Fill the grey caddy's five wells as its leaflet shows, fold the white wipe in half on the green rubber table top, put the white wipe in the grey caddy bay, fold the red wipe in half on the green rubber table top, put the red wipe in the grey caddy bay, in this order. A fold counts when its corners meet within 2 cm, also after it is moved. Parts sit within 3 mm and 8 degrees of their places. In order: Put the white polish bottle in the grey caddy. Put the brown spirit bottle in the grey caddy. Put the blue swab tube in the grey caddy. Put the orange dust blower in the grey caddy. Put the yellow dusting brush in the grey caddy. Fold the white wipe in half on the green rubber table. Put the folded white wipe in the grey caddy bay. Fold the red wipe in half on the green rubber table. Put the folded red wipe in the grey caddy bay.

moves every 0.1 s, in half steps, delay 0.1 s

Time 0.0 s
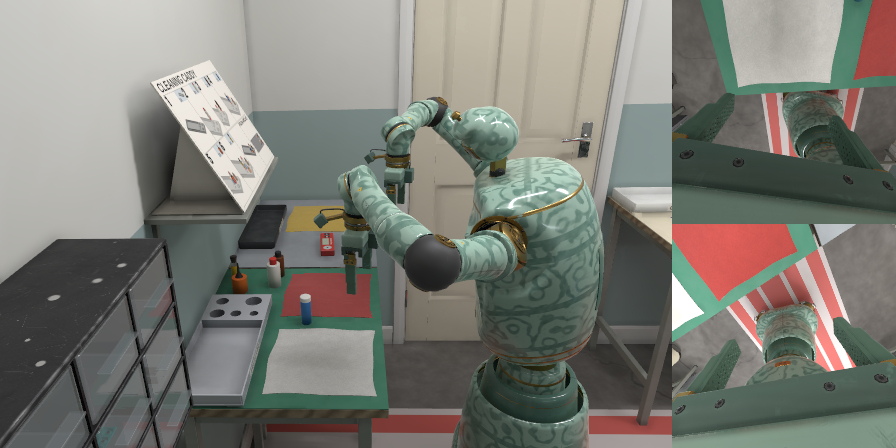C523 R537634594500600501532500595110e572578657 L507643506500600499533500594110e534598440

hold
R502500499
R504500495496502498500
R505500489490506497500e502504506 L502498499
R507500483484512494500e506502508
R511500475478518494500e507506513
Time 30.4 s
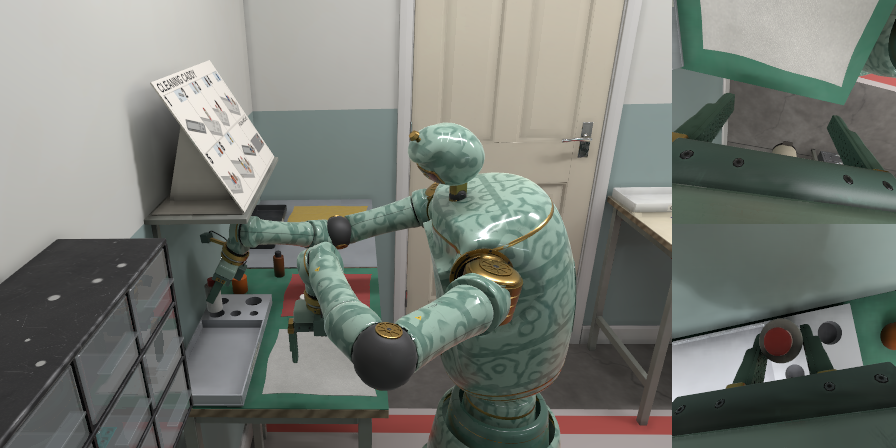C523 R411678549450587502503500600038e496650588 L488669470500600500600500496110e512615402

R503530500
R502530499
R500524500
R502514499
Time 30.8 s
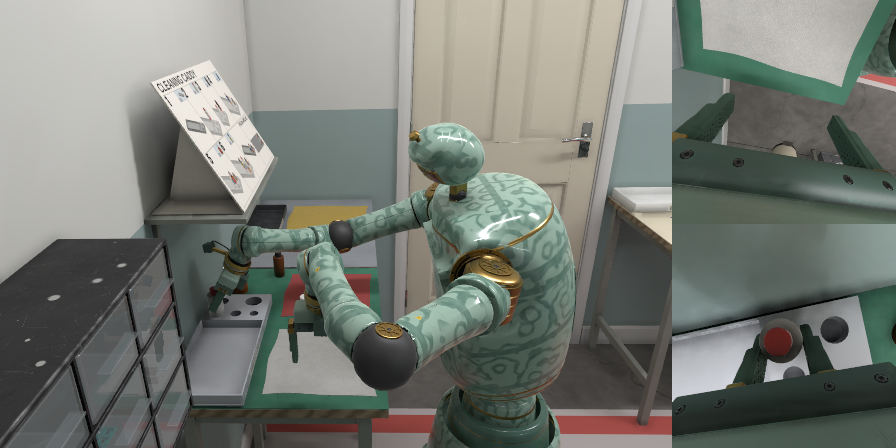C523 R411684549450587502503500600038e497652588 L488669470500600500600500496110e512615402

R503504500
hold
hold
R501500502499500498526
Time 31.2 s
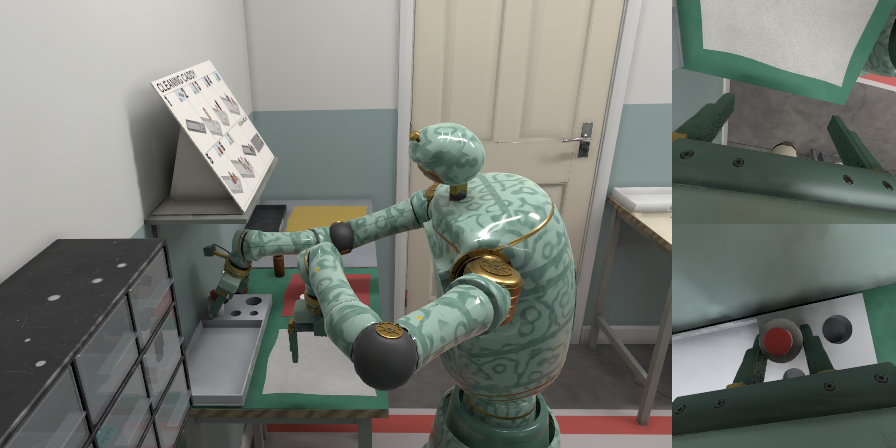C523 R411685549450586502503500600038e497653588 L488669470500600500600500496110e512615402

hold
hold
hold
R503496498
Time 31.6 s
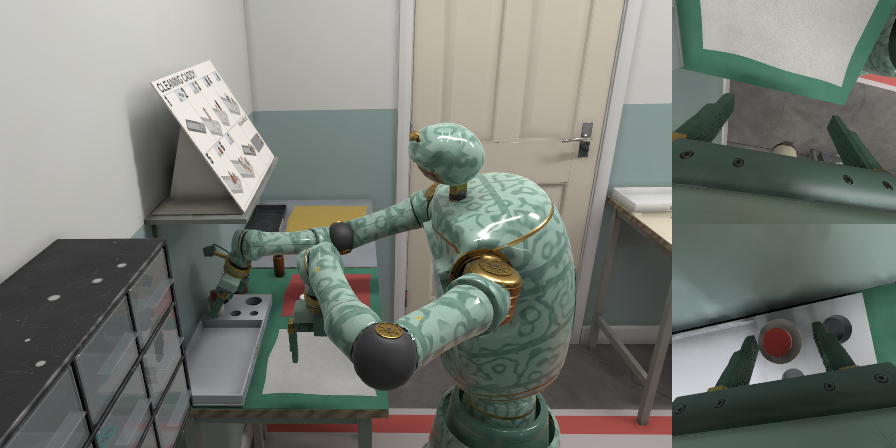C523 R411685549450587501503500600064e497653588 L488669470500600500600500496110e512615402

R516482498
R536468501
R553462516
R565464532
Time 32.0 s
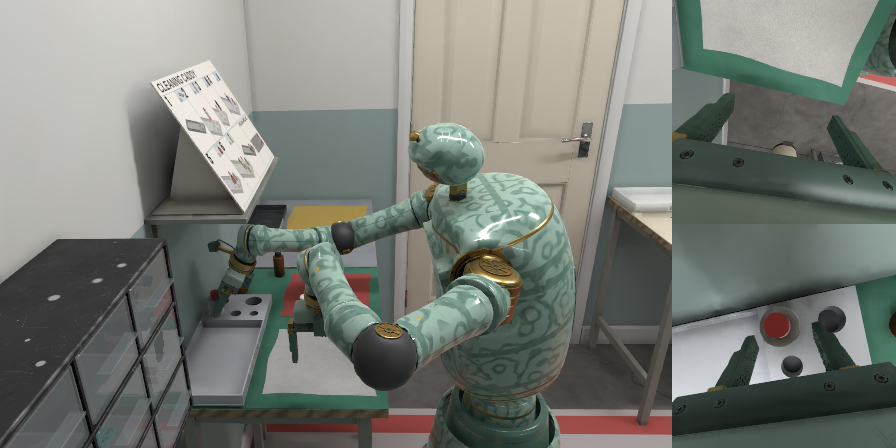C523 R417680550450587501503501600064e499655593 L488669470500600500600500496110e512615402

R568478557500500497500
R565494576502500496500
R563504588501500494500
R563506588
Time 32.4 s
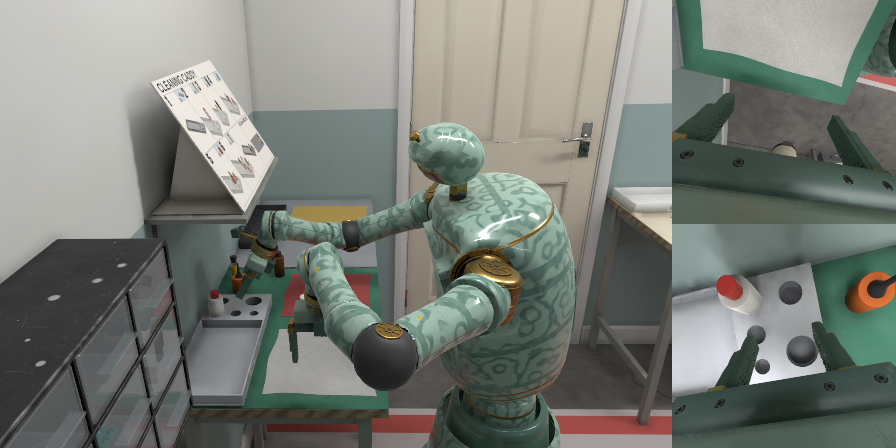C523 R431677564451587501503500600064e506660609 L488669470500600500600500496110e512615402

R563506588501502494500
R564506589501502494500
R564506589501500494500
R561506589499500496500
